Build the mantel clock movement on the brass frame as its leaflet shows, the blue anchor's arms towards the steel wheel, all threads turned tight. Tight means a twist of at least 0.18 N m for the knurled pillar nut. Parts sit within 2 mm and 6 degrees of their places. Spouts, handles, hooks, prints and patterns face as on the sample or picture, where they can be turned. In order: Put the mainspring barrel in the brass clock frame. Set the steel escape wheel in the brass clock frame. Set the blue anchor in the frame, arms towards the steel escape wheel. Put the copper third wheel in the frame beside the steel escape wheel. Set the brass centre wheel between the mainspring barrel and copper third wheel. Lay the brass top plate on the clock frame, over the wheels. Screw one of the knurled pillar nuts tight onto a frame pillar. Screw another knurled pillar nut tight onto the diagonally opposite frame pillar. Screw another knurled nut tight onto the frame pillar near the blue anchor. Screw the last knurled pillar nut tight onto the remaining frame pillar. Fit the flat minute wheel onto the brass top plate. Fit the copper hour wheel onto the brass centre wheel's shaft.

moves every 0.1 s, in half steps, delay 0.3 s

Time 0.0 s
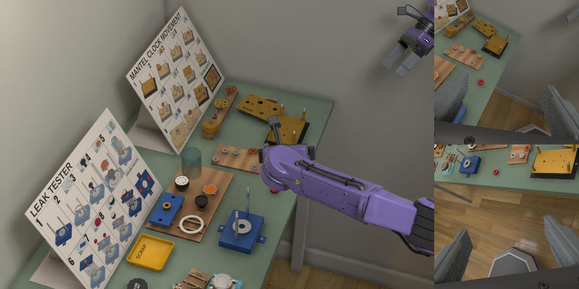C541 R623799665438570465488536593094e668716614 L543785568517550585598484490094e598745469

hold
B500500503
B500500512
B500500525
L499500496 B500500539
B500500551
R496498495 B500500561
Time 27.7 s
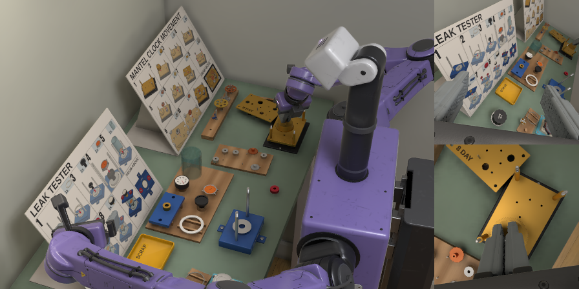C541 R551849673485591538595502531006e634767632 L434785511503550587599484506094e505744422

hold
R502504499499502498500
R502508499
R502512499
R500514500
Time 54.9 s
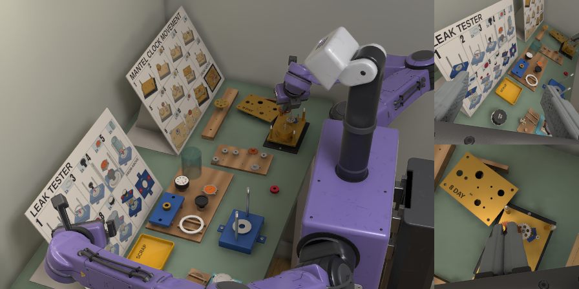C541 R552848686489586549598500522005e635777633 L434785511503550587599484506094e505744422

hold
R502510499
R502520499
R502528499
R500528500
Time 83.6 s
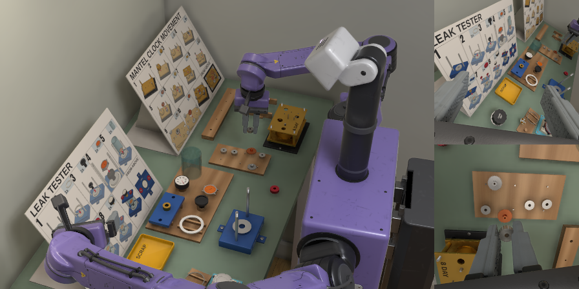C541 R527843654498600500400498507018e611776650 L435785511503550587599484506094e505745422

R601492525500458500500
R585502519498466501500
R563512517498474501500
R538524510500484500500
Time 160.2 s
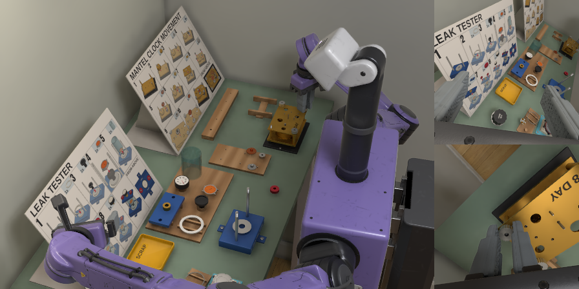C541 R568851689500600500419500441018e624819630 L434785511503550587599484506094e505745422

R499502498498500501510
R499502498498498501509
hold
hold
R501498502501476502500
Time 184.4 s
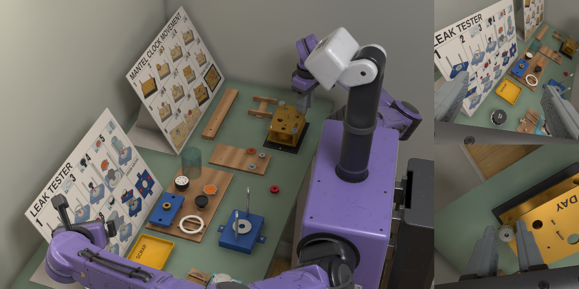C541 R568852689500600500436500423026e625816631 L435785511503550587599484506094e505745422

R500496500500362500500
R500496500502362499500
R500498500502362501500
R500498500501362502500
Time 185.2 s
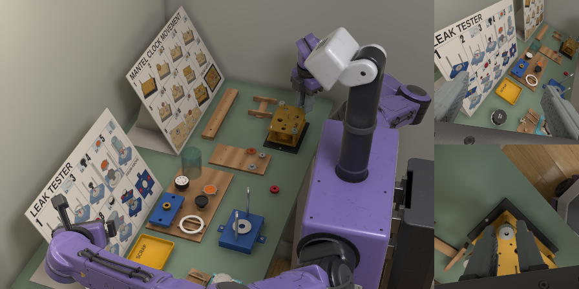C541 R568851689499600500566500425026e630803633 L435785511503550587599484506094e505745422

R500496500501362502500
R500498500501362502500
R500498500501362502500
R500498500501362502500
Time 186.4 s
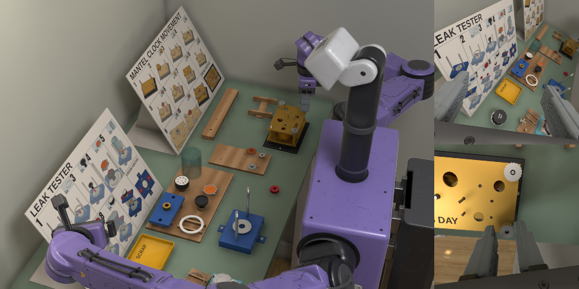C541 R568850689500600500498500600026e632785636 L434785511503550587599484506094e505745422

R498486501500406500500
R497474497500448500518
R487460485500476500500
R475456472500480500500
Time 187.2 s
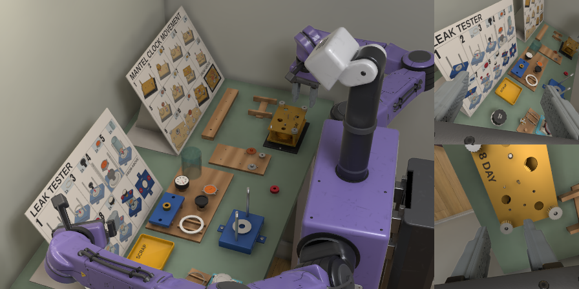C541 R566844687500600500412500547044e632778636 L435785511503550587599484506094e505745422

R429502421500452500500
R429502421500452500500
R429500421500452500500
R429504421500454500500
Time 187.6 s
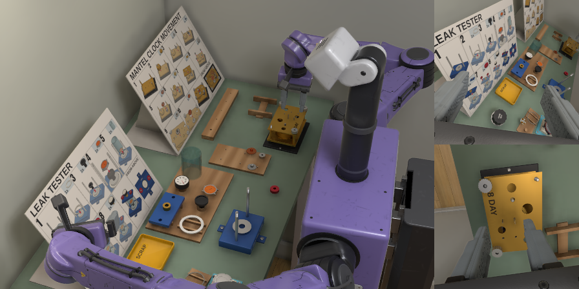C541 R556842675500600500403500524044e630777637 L434785511503550587599484506094e505744422

R432516422498454501500
R436534429498458501500
R450558444498466501500
R467574464500478500500
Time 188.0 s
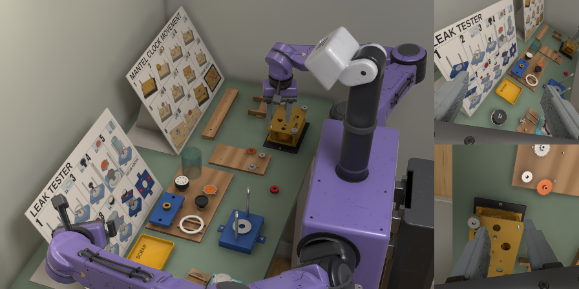C541 R544842662500600501400500496044e625777642 L435785511503550587599484506094e505744422

R484570480500488500500
R493554492
R499530498
hold
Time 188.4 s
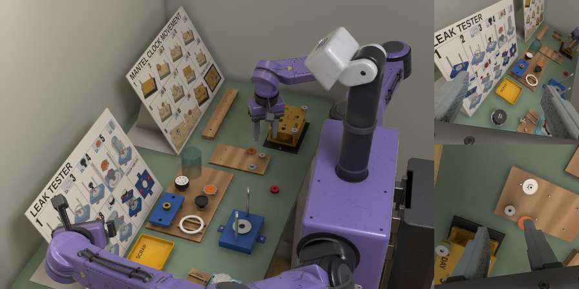C541 R534852651501600500403500474044e616779648 L434785511503550587599484506094e505744422

hold
hold
R500510500500500500490
R500522500
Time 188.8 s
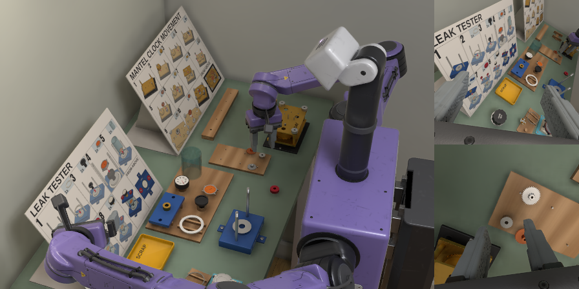C541 R534857650500600500404500473044e615780649 L435785511503550587599484506094e505744422

R501538502
R501544502
R500540500
R500530500
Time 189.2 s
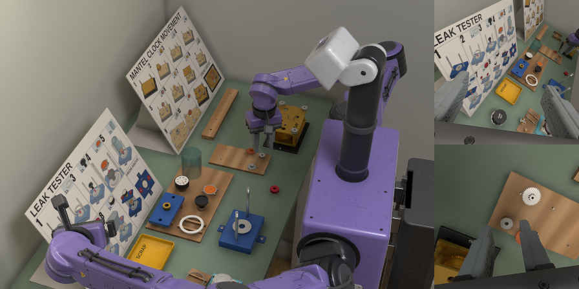C541 R534859650500600500404500473034e614780649 L435785511503550587599484506094e505744422

R500516500
hold
hold
R500500500500500500466
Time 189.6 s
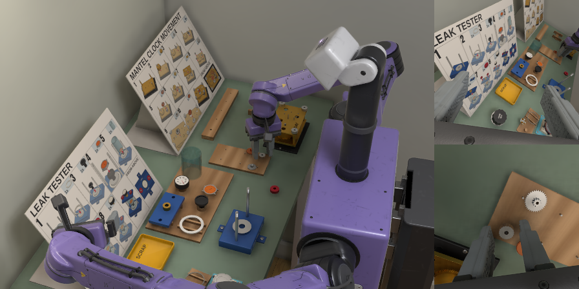C541 R534866650500600500404500473034e612781650 L434785511503550587599484506094e505744422

hold
hold
hold
hold
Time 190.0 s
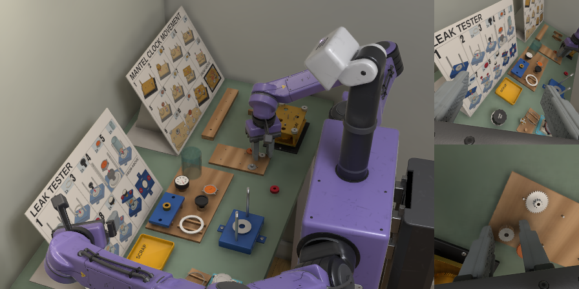C541 R534866651500600500404500473018e612781650 L435785511503550587599484506094e505744422

R500494500
R500488500
R500478500
R500472500
R500472500
R500476500
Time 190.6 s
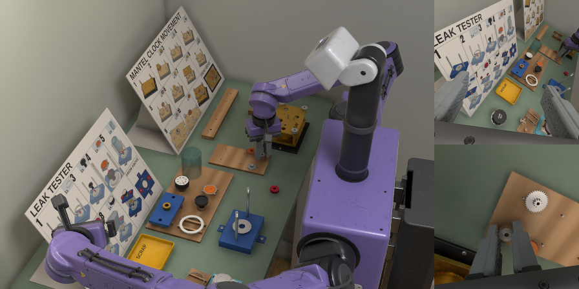C541 R534865651500600500404500473018e612781650 L434785511503550587599484506094e505744422

hold
R500492500
hold
hold
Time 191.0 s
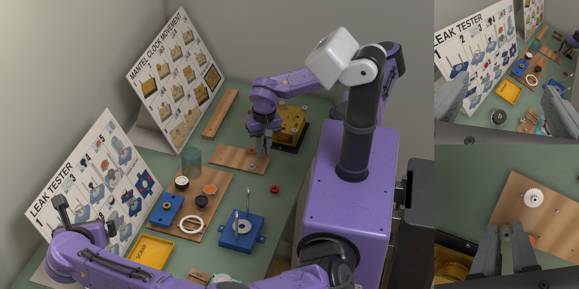C541 R534861651500600500404500473018e614780649 L435785511503550587599484506094e505744422

hold
R500490500
R500478500
R501454504
R505436509500498500500e516488489
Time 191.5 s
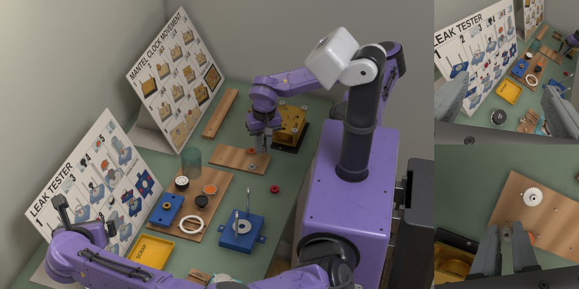C541 R534860651500600500404500473018e614780649 L435785511503550587599484506094e505744422

R512422528500492500500
R522422548500484500500
R528436569498478501500
R533454578498476499500
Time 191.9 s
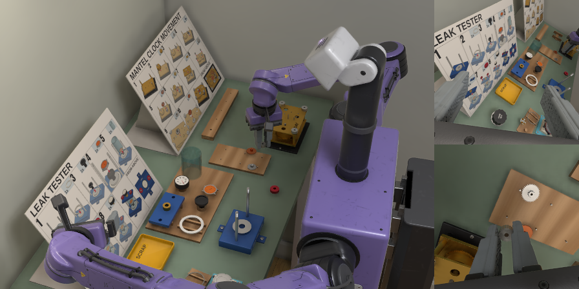C541 R534854651500600500404500472018e616779648 L434785511503550587599484506094e505745422

R529480571499480498500
R522500556499484498500
R514516533
R507522517
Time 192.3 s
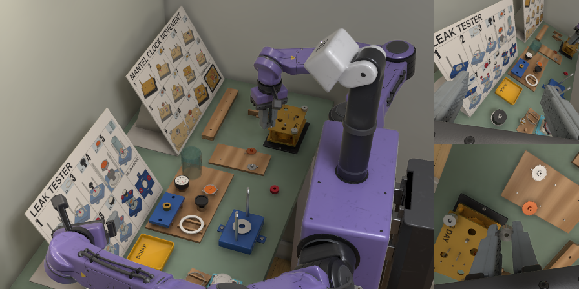C541 R538842661500600499407500462018e620777645 L435785511503550587599484506094e505745422

R504518505502498499500
hold
hold
hold
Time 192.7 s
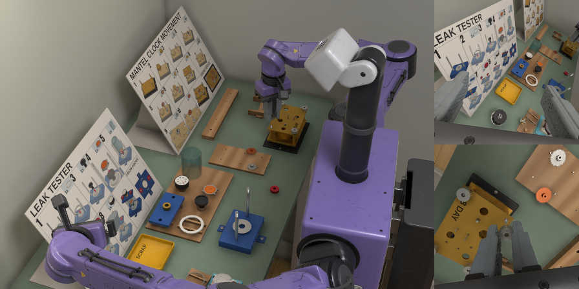C541 R541844668501600499410500456018e620777645 L434785511503550587599484506094e505745422

R499508498
R499518498
R499526498
R500528500
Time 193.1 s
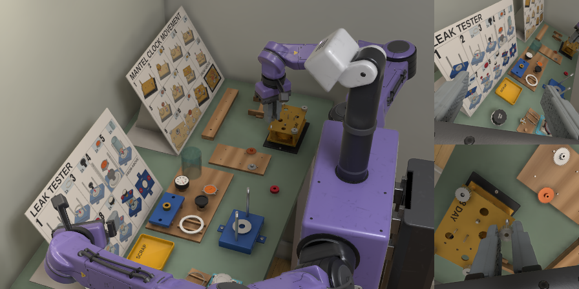C541 R541845669501600500411501455018e620777645 L435785511503550587599484506094e505745422

R500524500
R500518500501500502500
R500512500
R500510500
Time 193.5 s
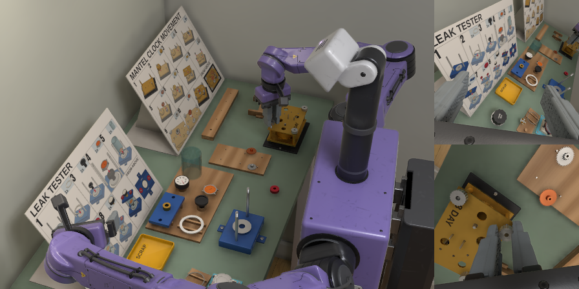C541 R541849668501600499411501455018e620777645 L435785511503550587599484506094e505745422

hold
hold
hold
R499502498500544500500
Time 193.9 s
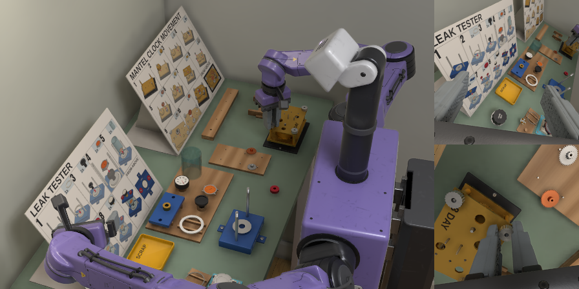C541 R541851668500600500411500455018e620778646 L435785511503550587599484506094e505745422

R499502498500588500500
R499502498500624500500e502506499
R499502498499636498500
R499502498499638498500
R499502498499638498500
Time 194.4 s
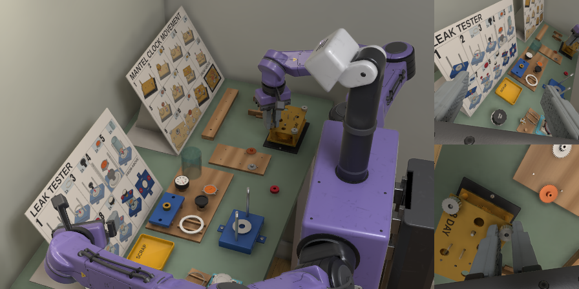C541 R541851668500600500403500474018e620779646 L435785511503550587599484506094e505745422

R499502498499636498500
R499502498499636498500
R499502498499636498500
R499502498499638498500
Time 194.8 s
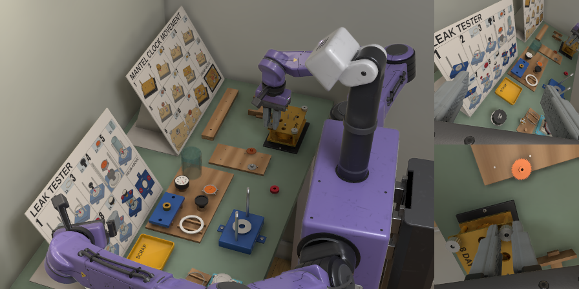C541 R541851668500600500419500559018e621781645 L435785511503550587599484506094e505745422

R499502498499638498500e498512501
R499502498499638498500
R499502498499636498500
R499502498499636498500
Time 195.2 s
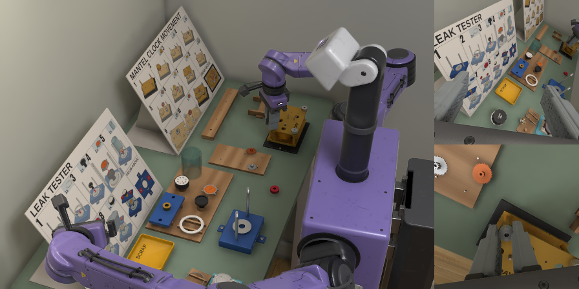C541 R541851668500600500476500597018e621783645 L435785511503550587599484506094e505745422

R499502498499636498500
R500502500499638498500
R500502500499638498500
R500502500499638498500
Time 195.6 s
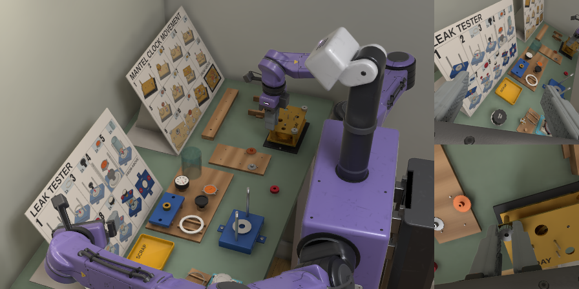C541 R541851668500600500553500585018e621786645 L435785511503550587599484506094e505745422

R500502500499636498500e499516498
R500502500499636498500
R500502500499636498500
R500502500499638498500
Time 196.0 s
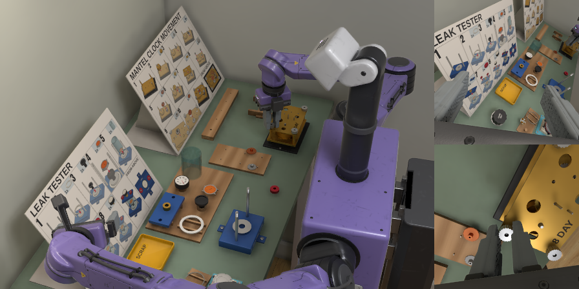C541 R541851668500600500599500510018e621791644 L435785511503550587599484506094e505745422

R500502500499638498500
R500502500499636498500
R500502500499636498500
R499502498499636498500
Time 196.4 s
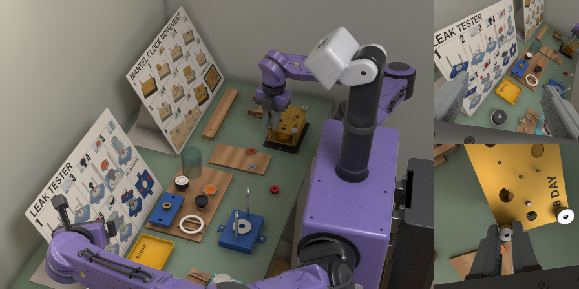C541 R541851668499600500576500436018e622794643 L435785511503550587599484506094e505744422

R499502498499638498500e495522497
R499502498499630498500
R499502498498592499500
R499500498498548499500
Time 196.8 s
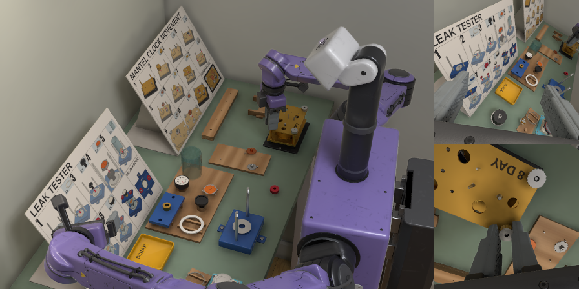C541 R541851668500600500517500401018e621798642 L435785511503550587599484506094e505744422

hold
hold
hold
R499502498498500501510
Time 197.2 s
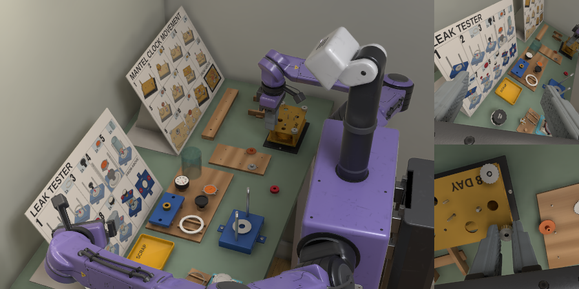C541 R541851668500600500459500409018e621801642 L435785511503550587599484506094e505744422

R499502498498500501509
R500500500
R500498500500500500500
R500498500500492500500
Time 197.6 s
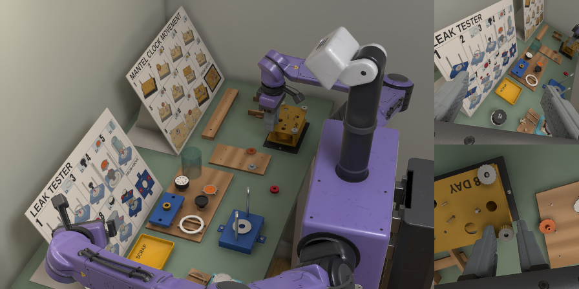C541 R541852668500600500457500410028e621801642 L435785511503550587599484506094e505744422

R500500500500456500500
R500500500500412500500
R501500502500380500500
R500500500500368500500
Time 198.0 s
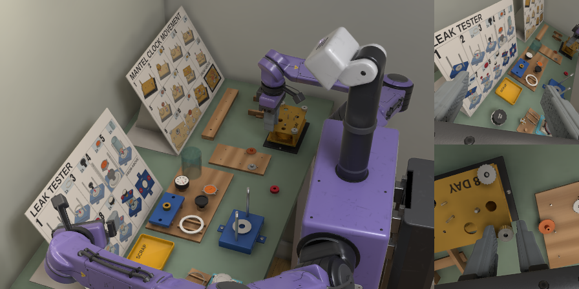C541 R541852668500600499460499409027e621801642 L435785511503550587599484506094e505744422

R500500500499364502500
R500500500499364502500
R502500499499364502500
R500500500500364500500
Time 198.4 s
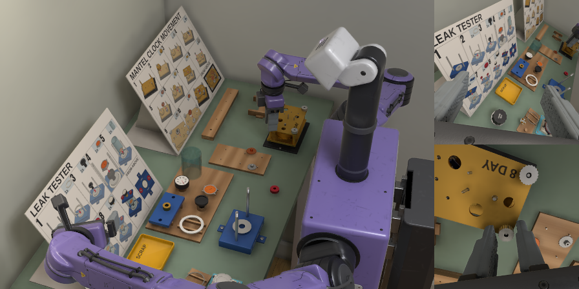C541 R541852668501600500525499403027e621797643 L435785511503550587599484506094e505744422

R500498500500364500500
R500500500500362500500
R500500500499364502500
R500500500499364502500
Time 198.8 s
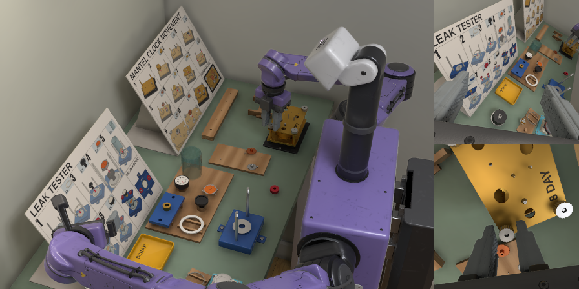C541 R541852668501600499587499451027e621793644 L435785511503550587599484506094e505744422

R502500499499364502500
R500498500501364502500e497472505
R500500500501362502500
R500500500500362500500
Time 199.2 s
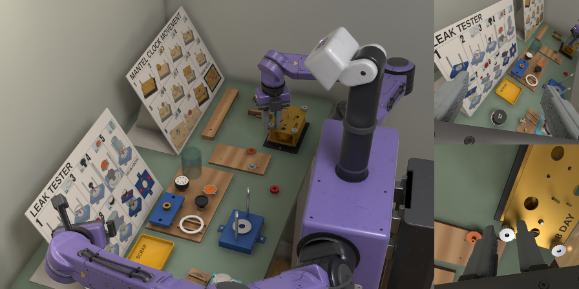C541 R541852668500600499596500528027e621790644 L435785511503550587599484506094e505744422

R500500500500364500500
R500500500498364501500
R500500500498364501500
R500498500499364502500
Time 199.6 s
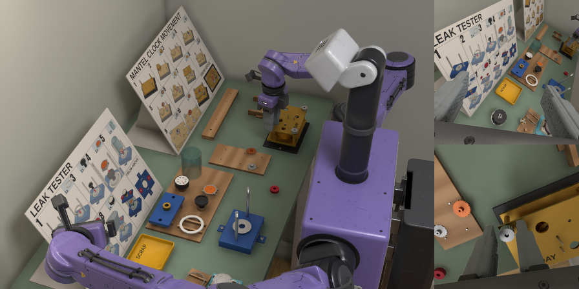C541 R541852668501600500546500589027e621785645 L434785511503550587599484506094e505745422

R500500500499364502500
R500500500499364502500
R500500500500364500500e495482504
R502500499500364500500
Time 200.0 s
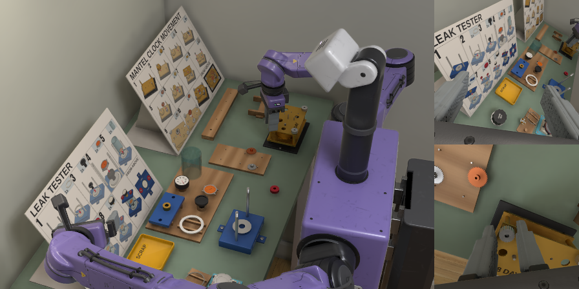C541 R541852668500600499468501595027e620783645 L435785511503550587599484506094e505745422

R500500500500362500500
R500500500498362501500
R500500500498362501500
R500498500499372502500
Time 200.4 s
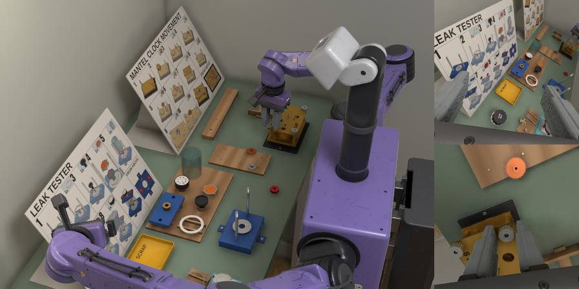C541 R541852668501600500410501543027e620780646 L434785511503550587599484506094e505744422

R500500500501408502500
R500498500500452500500
hold
hold
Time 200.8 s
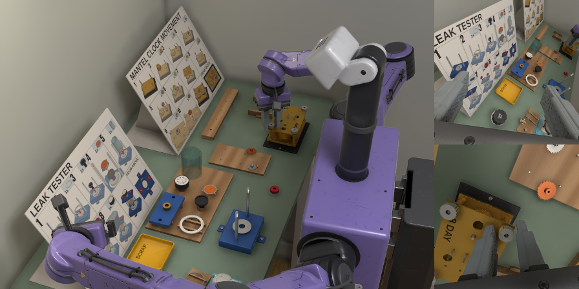C541 R541852668500600499406500467027e620778646 L434785511503550587599484506094e505744422

R500500500500500500500
hold
R502500499500500500473
hold
hold
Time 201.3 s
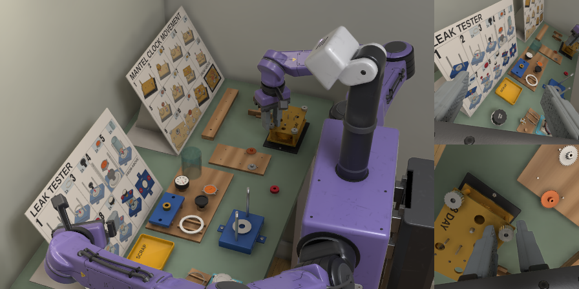C541 R541852668501600499411500455027e620778646 L434785511503550587599484506094e505744422

hold
R500500500500508500500
R500500500500544500500e498500501
R500500500500588500500
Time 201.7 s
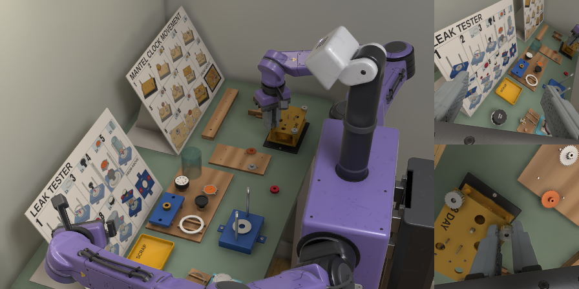C541 R541852668501600500411500455018e620778646 L434785511503550587599484506094e505744422

R500500500502620499500
R500500500502634499500
R500500500501636498500
R500500500499636498500e500512500
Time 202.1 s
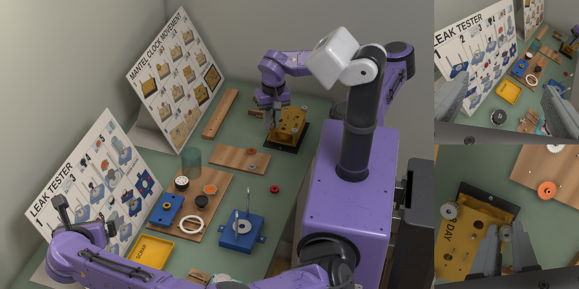C541 R541852668500600499401500484018e620778646 L435785511503550587599484506094e505744422

R500500500499636498500
R500500500499636498500
R500500500499638498500
R500500500499638498500
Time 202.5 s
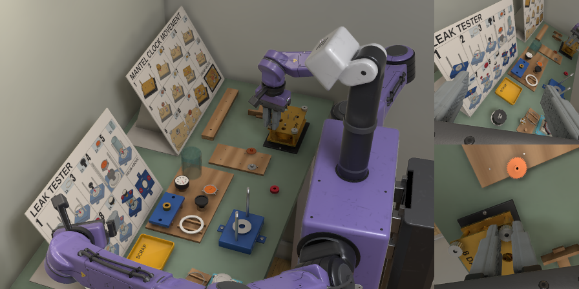C541 R541852668500600500419500559018e620781645 L435785511503550587599484506094e505744422

R500500500499638498500e500510500
R500500500501636498500
R500500500501636498500
R500500500501636498500
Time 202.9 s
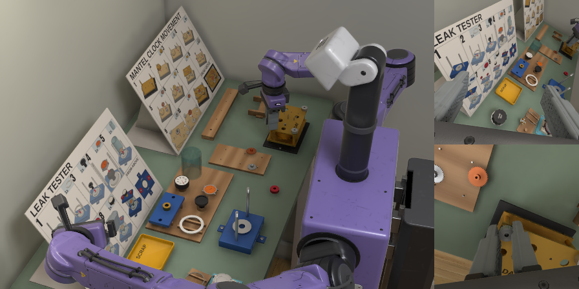C541 R541852668500600499487501599018e621783645 L435785511503550587599484506094e505744422

R500500500502636499500
R500500500502636499500
R500500500501636498500
R500500500501636498500
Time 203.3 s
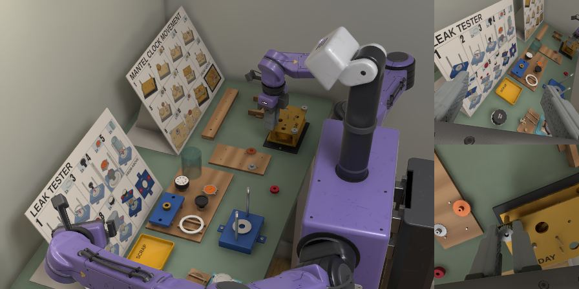C541 R541852668500600499562500579018e621786645 L435785511503550587599484506094e505744422

R499500498501636498500e501516498
R499500498501636498500
R499500498499638498500
R499500498499638498500
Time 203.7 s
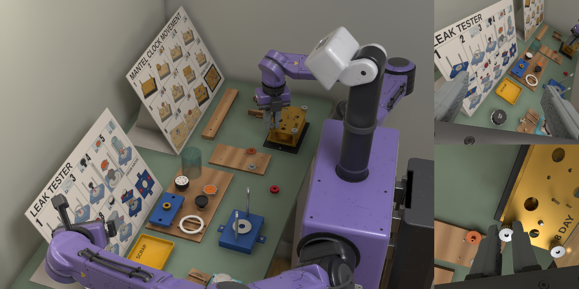C541 R541852668500600500599500510018e621789644 L435785511503550587599484506094e505744422

R499500498499638498500
R499500498499636498500
R499500498499636498500e496518499
R499500498499636498500
